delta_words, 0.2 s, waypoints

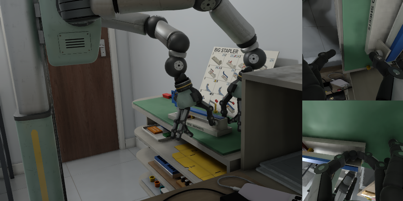R 261 362 1068, -40 92 4, 52 26 -81, 12, tips 0 -15 144, 23 80 144, 0 14 146, -23 81 145. L 152 373 1012, 33 94 -12, 88 -26 41, 73, tips 0 46 145, 23 -102 129, 0 -45 146, -23 -102 129. Base. Camera 1203, -2 25 97, 100 6 0

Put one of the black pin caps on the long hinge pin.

R left 2 near 1 close 12t500510496i500500500m500482493r500500500 L right 0 open 1t500501500i500500500m500500500r500500500 B500500500
